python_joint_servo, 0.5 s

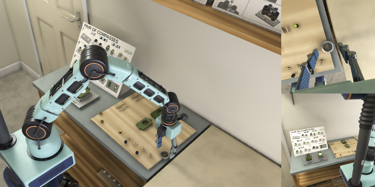R joints 40 35 4 98 -3 47 -36, 437 -314 59, 0 -1 -100, 1 -100 1, 66. Torso joints 352. Base. Camera -271 -859 1147, 53 54 -65, 72 -69 2
arm.servo_j([0.703, 0.609, 0.062, 1.713, -0.053, 0.817, -0.621])
arm.gripper.move(0.066)
torso.move(0.352)
base.move(0.000, 0.000, 0.000)

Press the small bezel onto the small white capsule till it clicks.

arm.servo_j([0.703, 0.651, 0.062, 1.718, -0.052, 0.777, -0.623])
arm.gripper.move(0.054)
